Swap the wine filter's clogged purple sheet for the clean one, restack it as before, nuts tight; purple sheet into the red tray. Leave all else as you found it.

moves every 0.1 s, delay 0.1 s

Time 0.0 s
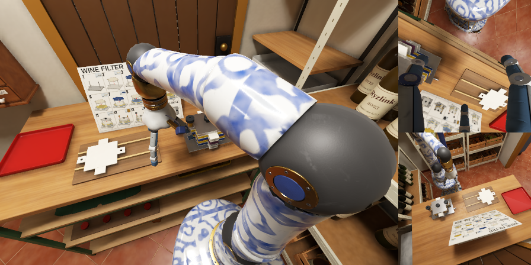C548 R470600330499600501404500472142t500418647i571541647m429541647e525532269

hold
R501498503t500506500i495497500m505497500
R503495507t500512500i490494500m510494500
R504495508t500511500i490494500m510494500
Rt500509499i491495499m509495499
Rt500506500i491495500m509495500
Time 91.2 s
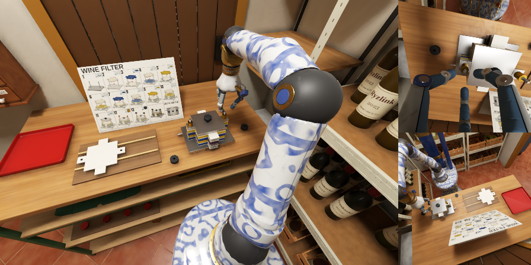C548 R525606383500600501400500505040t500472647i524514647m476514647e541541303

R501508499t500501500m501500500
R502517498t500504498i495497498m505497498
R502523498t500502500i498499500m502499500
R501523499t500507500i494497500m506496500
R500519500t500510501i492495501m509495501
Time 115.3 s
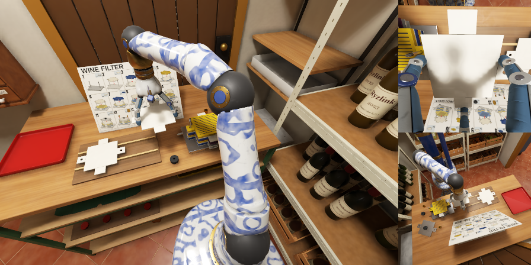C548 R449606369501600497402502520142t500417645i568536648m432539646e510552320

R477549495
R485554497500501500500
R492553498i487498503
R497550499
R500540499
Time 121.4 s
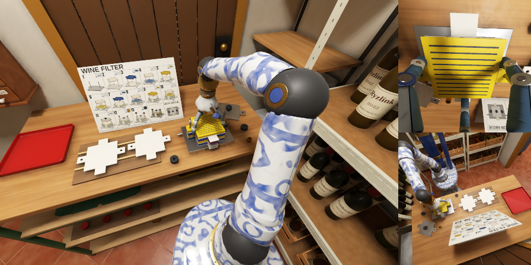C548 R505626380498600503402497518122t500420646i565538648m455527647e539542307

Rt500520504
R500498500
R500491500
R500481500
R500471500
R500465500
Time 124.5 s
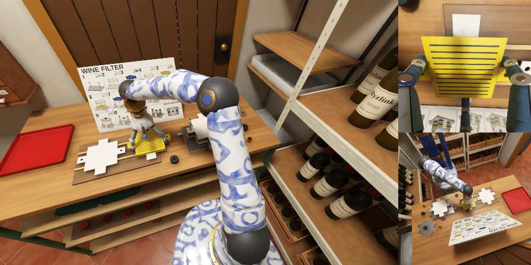C548 R440639366499600503402498519128t500417646i569541647m454529647e508555324

Rt500496500i504502499m494503500
R500499500t500494498i509505494m484508500
R500492500t500491495i514507490m475512499
R500483500t500503501i504501498m484508500
R500470500t500501500i505502497m487506498
R502461500t500496497i506503495m490505495
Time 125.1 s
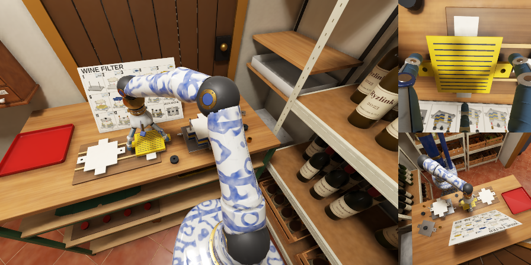C548 R440632366499600503402498519142t500414645i578545642m431540647e509554322

R506452501499500500500t500490493i509505492m489506493
R513449503t500494496i507504495
R525454506499500500500t500499499i502501498
R536462508498501500500i499499501m498501499
R546476510498501499500i496498503e525491492
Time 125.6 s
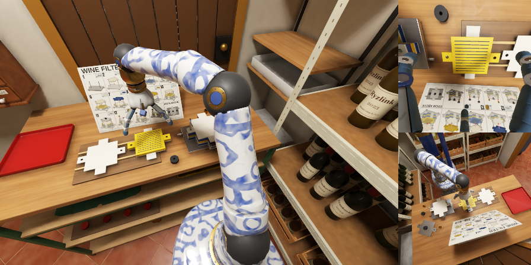C548 R450609368498600502402498519142t500407640i585549636m420546640e514548316

R552489512498500499500i496498503
R555497512i496498503
R555500512
R555500512498501499500i498499502
R555500512
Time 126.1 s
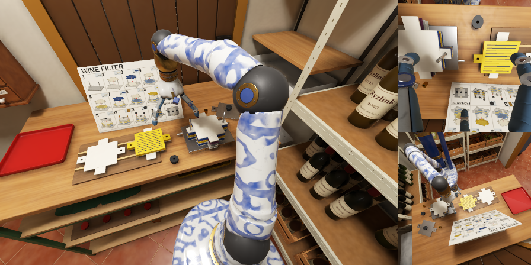C548 R478606375499600499402499520142t500407640i581547639m420546640e528543310

R555500512
R554500511499500499500
R546500510498500500500
R536500509
R521500505
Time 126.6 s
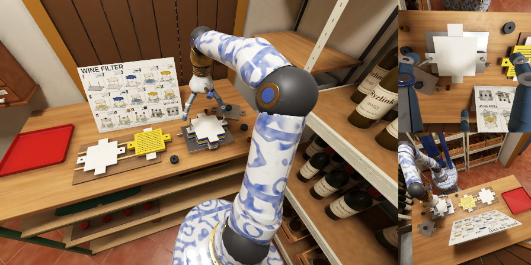C548 R503606380499600497402499520142t500407640i580546640m420546640e536542307

R508500501
hold
R500500500500500499500
hold
R500501500
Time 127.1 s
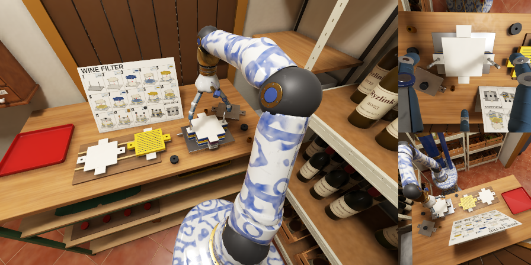C548 R505606381500600497402500520142t500407640i580546640m420546640e537542308

R499508500e504502502
R499519500
R500529500
R500535500
R500536500
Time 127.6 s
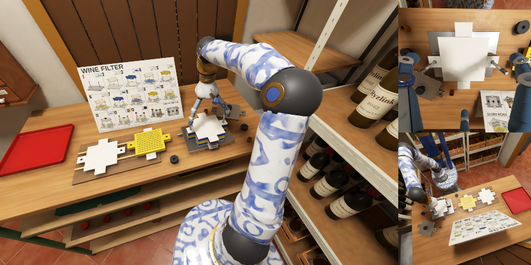C548 R505617381500600497402500520142t500407640i580546640m420546640e539543309

R500534500
R500525500
R500516499t500502501i498499501m501499501
R500508500t500507505i493496505m506496505
R500504500t500511506i489494506m510494506
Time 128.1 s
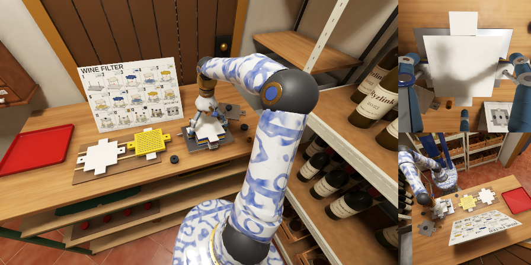C548 R505629381500600497402500520142t500409641i578545641m421545641e539545312

Rt500511505i490494505m511494505
Rt500509503i490494503m511494503
Rt500506501
Rt500495498i497499502m504497502
Rt500498499i493497503m509495504
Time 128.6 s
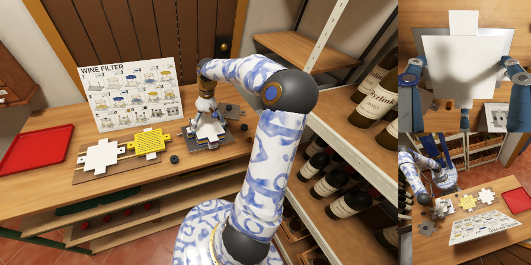C548 R505629381500600497402500520142t500418645i569539646m430540645e539545312

Rt500503501i488495504m514492505
R500498500i486493504m515492505
R500492500t500505502
R500483500
R500474500i487496503
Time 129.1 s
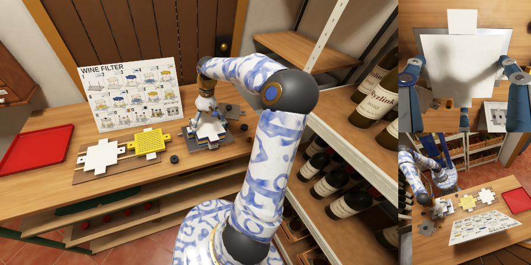C548 R505626381500600497402500520142t500416645i568536648m431538647e539544311

R500468500
R500465500
R500464500
R494465499
R485467497
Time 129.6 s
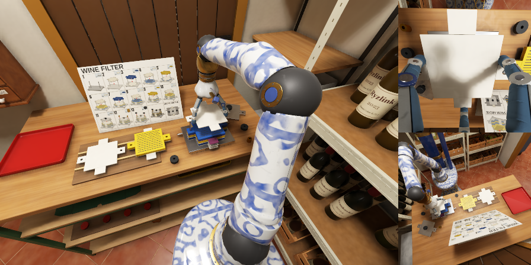C548 R504608381500600497402500520142t500416645i567536648m431538647e537542308

R470478494e491501504
R457489491
R449497490
R447499489
R448500489500500500500
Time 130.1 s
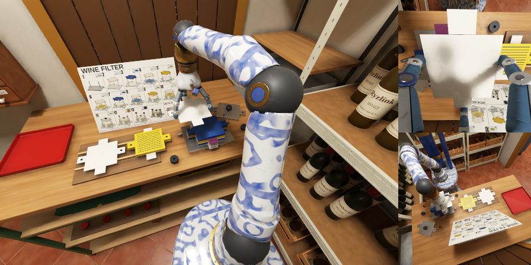C548 R482602376500600497402501520142t500416645i567536648m431538647e529543311

R448500489
R448500490500500500500
R448501490
R449506490500500500500
R451513490i487498503
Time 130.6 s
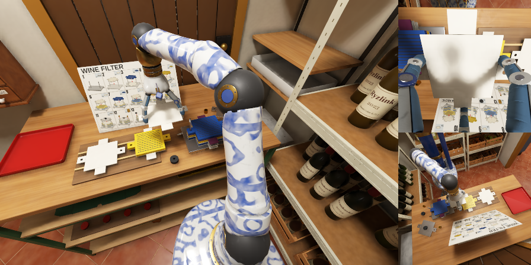C548 R456603370501600496402502520142t500416645i567536648m431538647e514549318

R459526491e479514512
R468538493e486513511
R479546495e492511510
R487550497e495510510
R494549498e499509510
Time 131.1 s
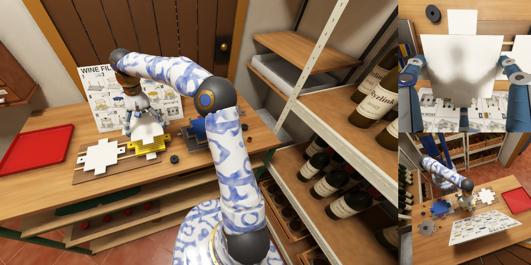C548 R440623367501600496402502520142t500416645i567536648m431538647e507555323

R498544500
R500532500
R500518500500500500500i490498502m512495503
R500508500t500502501i496499501m504498502
R500503500t500499500i501500500m499500500
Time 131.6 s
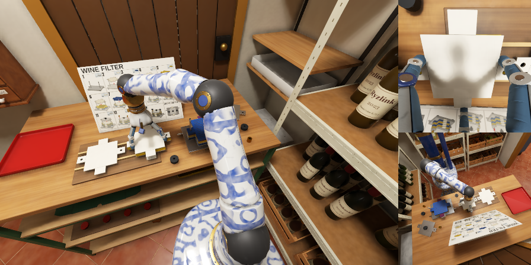C548 R439637367501600496402502520142t500416645i568536647m431538646e506559327

Ri501501500m499501500
Rt500498500i501501501m499501501
R500500500t500497499i501502500m499501500
Rt500495497i504504498m496502498
Ri507506496m495503497
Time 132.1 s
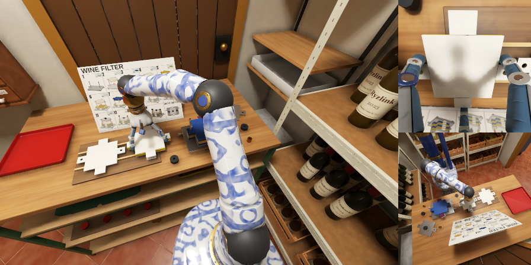C548 R439638367501600496402502520142t500413644i571538647m428540646e506559327

R500493500t500498499i507506496
R500484500t500505503i500501500m502500501
R501472500t500501500i502502498m499502498
R502462500501500500500t500498498i503502497m497503497
R507454501i504503497m496503497
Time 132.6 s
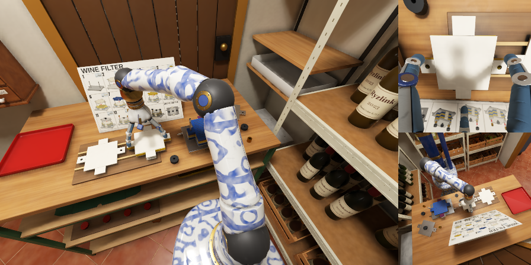C548 R440627367501600497402501520142t500412643i576543643m424543643e506556324

R513449502501500501500
R525454505501500501500
R537463507
R547478509501500500500e530484487
R553490510502499500500e534485485
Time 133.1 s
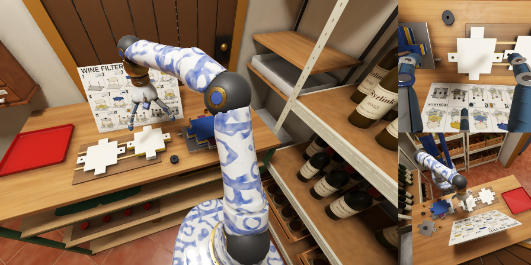C548 R455607370499600499402500520142t500409641i579545642m422545642e516548317

R556497511e532486483
R555499510501500500500e528488482
R555499510501500501500
R555500510
R555500511501500500500
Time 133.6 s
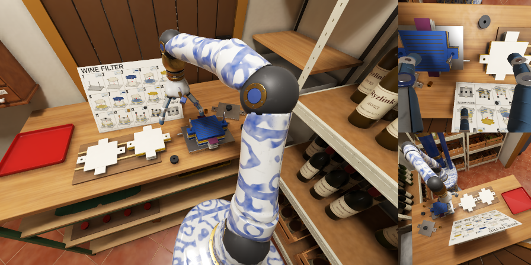C548 R480606375498600502402498519142t500409641i579545642m422545642e529542309

R554500511501499500500
R548499509
R538500507501500500500
R522500504
hold
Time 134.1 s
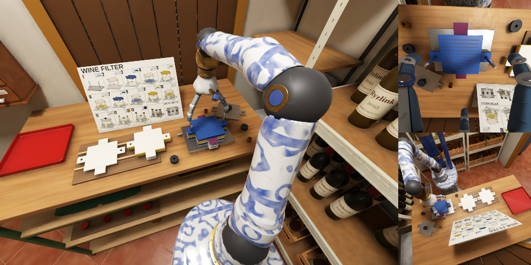C548 R505606380497600504402496518142t500409641i579545642m422545642e537540302

R501500500
hold
R500501500
R500508500
R499519500
R499529500
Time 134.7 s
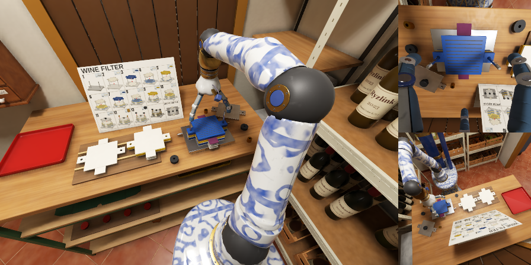C548 R505608380497600504402497519142t500409641i579545642m422545642e537540303

R499535500
R500537500
R500535500500499500500
R500528500e506506509
R500518500500500500500t500502501i498499501m502499501e505504507
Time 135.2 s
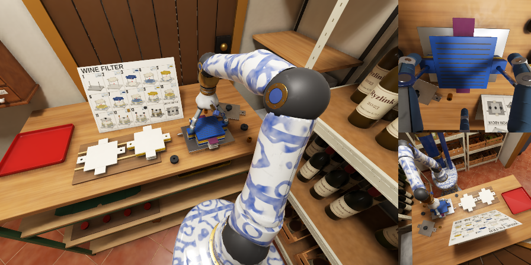C548 R505626380498600503402497518142t500409641i579545642m422545642e539542307

R500510499t500507505i493496505m507496505
Rt500512506i489494505m511494505
R500501500t500511504i489494504m511494504
Rt500509502i490494502m510494502
Rt500494497i490494500m510494500
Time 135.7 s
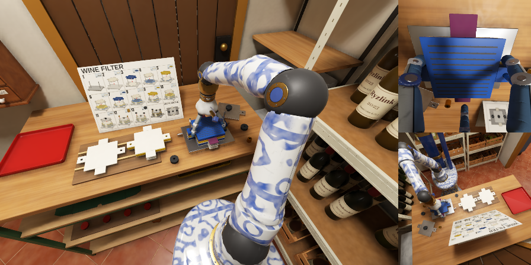C548 R505630380498600503402497518142t500419646i568540646m433539647e540543308

Ri501500500m510495499
Rm509495500
Ri503501501m510494500
Rm510494500
Rm510494500
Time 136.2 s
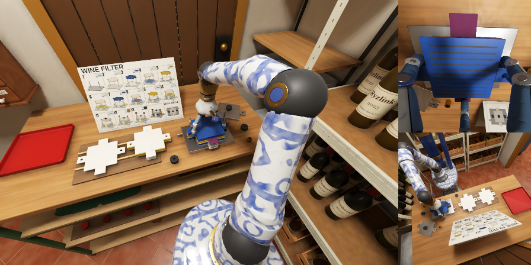C548 R505630380497600503402497518136t500413643i568539646m447531647e540543308

Rt500508503i497498501m501499500
Rt500519506i487493503m507496500
Rt500525506i478488504m515491499
Rt500524504i475485503m520489497
R500500500i476484503m519489498
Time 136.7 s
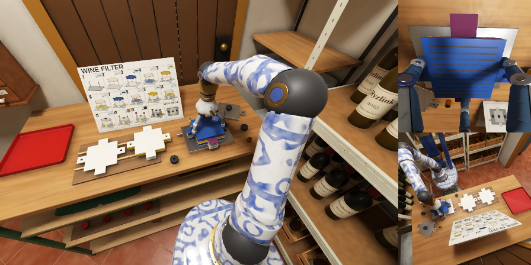C548 R505630380498600503402497518123t500421646i565539647m454527647e540543308

Rt500520504m518488498
Ri478483504
hold
R500499500i477482504m518489498
R500492500
R500483500
R500472500
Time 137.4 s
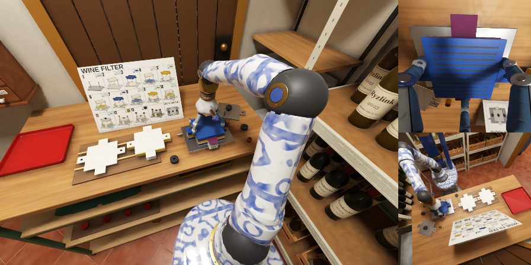C548 R505627380498600503402497518122t500421646i565539647m455527647e539542307

R500465500
R500462500
R499461500
R491463498
R481467496
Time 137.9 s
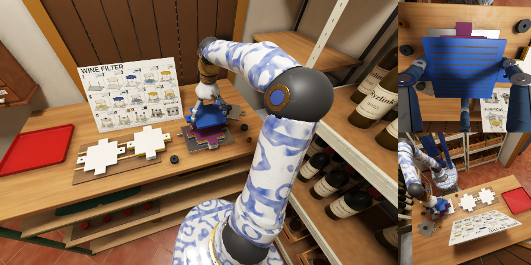C548 R504608380497600504402497518122t500421646i564539647m455527647e537540303

R465477493
R452489491
R445497489500500499500t500520504i478482503m518490498
R444500488e483506514
R445500488
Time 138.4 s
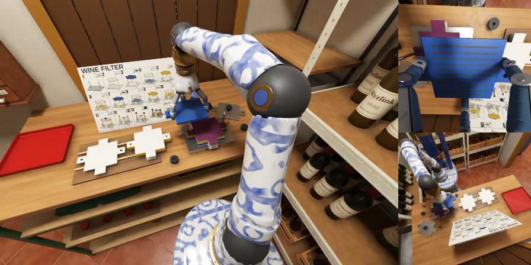C548 R480602375499600504402498518122t500421646i565539647m455527647e529541307

R444500488
R444501488
R444502488
R449512490
R455526491500500500500
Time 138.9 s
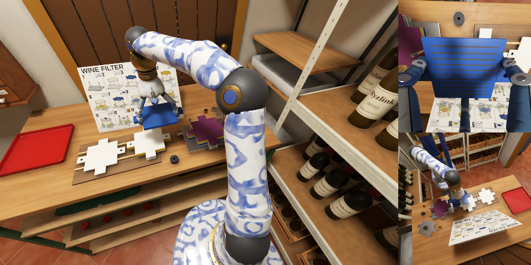C548 R452604368499600503402498518122t500421646i565539647m455527647e515547315

R466539493
R477548495
R488551497e497511512
R495549498e500511513
R499537500
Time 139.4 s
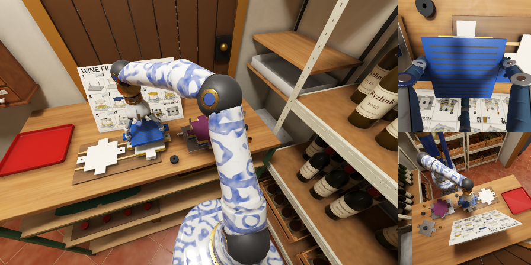C548 R440628366499600503402499519122t500421646i565539647m455527647e509553322

R501523500t500516504i480485504m515492499
R501511499t500507502i492494502m506497500
R501504500t500499500i501500500m499500500
Rt500499500i501500500m499500500
Rt500498500i501501501m499501500
